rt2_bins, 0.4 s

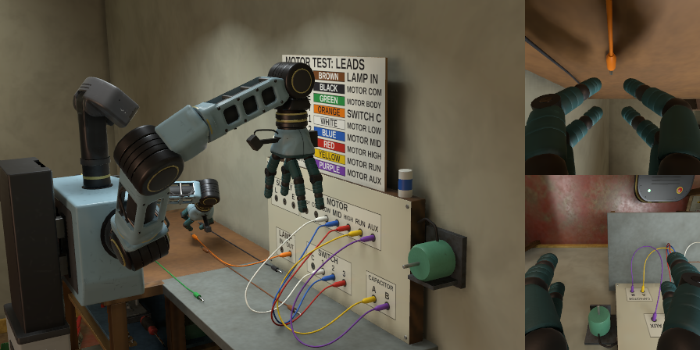R 320 -419 384, 0 0 -100, 0 100 0, 112, tips 19 -66 131, 19 66 131, -19 66 131, -19 -66 131. L 519 598 62, 6 76 -64, -100 8 0, 22, tips 18 19 131, 19 -19 131, -19 -19 131, -19 19 131. Base. Camera -314 -1515 691, 45 87 -20, 88 -47 -3

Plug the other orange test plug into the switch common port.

0 128 128 128 128 128 128 0 128 128 128 128 128 128 128 128 128 128 128 128 130 137 105 128 129 127 215 128 126 128 128 131 128 128 131 128 128 126 128 128 128 128
